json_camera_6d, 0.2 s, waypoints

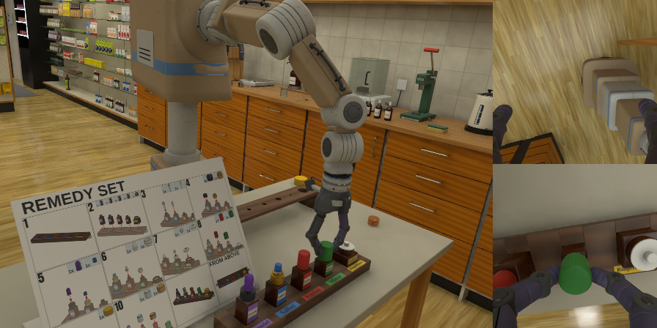R 178 187 894, -7 94 33, 85 -12 51, 25, tips 0 -21 145, 0 21 146. L -54 -467 1720, -7 94 33, 47 32 -82, 126, tips 0 75 146, 0 -74 147. Base. Camera 547, 6 -94 -33
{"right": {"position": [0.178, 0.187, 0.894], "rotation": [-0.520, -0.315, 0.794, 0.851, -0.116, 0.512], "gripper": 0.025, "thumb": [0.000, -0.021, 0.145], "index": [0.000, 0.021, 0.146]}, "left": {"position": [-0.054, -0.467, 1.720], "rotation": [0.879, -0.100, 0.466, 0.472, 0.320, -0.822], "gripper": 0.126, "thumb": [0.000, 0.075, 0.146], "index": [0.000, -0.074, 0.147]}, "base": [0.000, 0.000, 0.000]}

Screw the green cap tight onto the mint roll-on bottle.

{"right": {"position": [0.178, 0.188, 0.895], "rotation": [-0.077, -0.336, 0.939, 0.995, 0.041, 0.096], "gripper": 0.010, "thumb": [0.000, 0.005, 0.133], "index": [0.000, -0.016, 0.127]}, "left": {"position": [-0.054, -0.467, 1.720], "rotation": [0.879, -0.099, 0.466, 0.472, 0.320, -0.822], "gripper": 0.126, "thumb": [0.000, 0.075, 0.146], "index": [0.000, -0.074, 0.147]}, "base": [0.000, 0.000, 0.000]}
